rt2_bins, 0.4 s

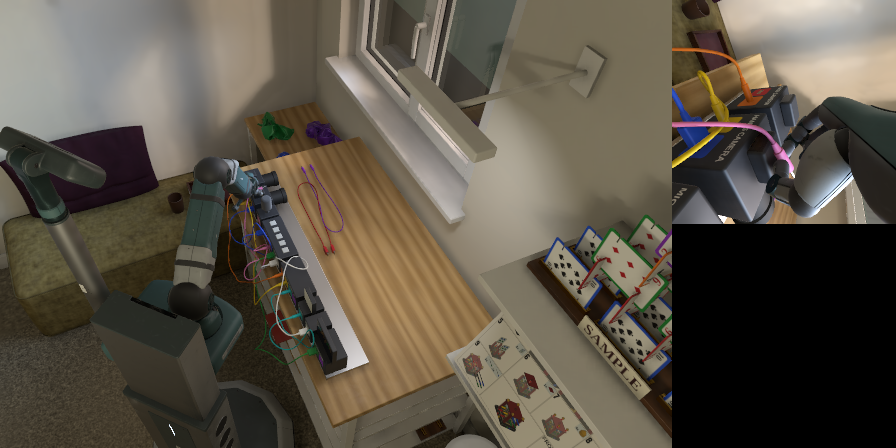R 721 164 900, 49 -32 -81, 63 77 8, 0, tips 17 35 106, 19 54 107, 7 46 63. Base. Camera -525 -606 2351, 62 23 -75, 38 -92 4

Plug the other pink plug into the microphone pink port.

0 120 135 139 128 128 129 255 128 128 128 128 128 128 128 128 128 128 128 128
